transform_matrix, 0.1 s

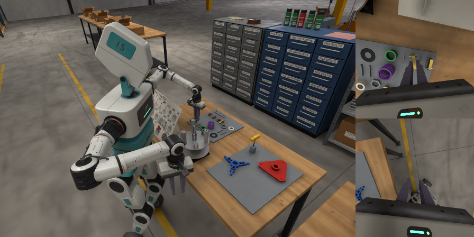R 399 -328 1028, 0 0 -100, -86 -50 0, 30. L 332 495 843, 1 0 -100, -92 40 -1, 11. Base. Camera 579 -878 1789, -24 80 -56, 97 25 -5
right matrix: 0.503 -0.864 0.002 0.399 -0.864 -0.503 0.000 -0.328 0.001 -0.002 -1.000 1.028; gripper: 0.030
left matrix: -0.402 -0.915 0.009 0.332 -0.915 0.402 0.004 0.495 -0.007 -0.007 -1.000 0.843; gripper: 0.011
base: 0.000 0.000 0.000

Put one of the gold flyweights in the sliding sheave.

left matrix: -0.401 -0.916 0.007 0.332 -0.916 0.401 0.004 0.494 -0.006 -0.005 -1.000 0.895; gripper: 0.000
